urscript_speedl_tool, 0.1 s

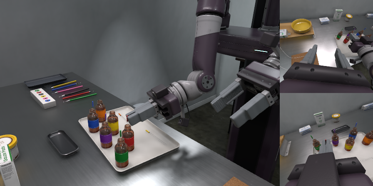R -23 304 531, -87 32 -36, -38 0 92, 3. L 180 226 421, -78 59 -23, -26 3 97, 60. Camera 1252, 0 40 92, 100 1 0

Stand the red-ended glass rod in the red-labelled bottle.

speedl(in_tool([0.000, 0.000, 0.000, 0.00, 0.00, 0.00]), a=5) # right
rq_move(207) # right
speedl(in_tool([0.000, 0.000, 0.000, 0.00, 0.00, 0.00]), a=5) # left
rq_move(93) # left
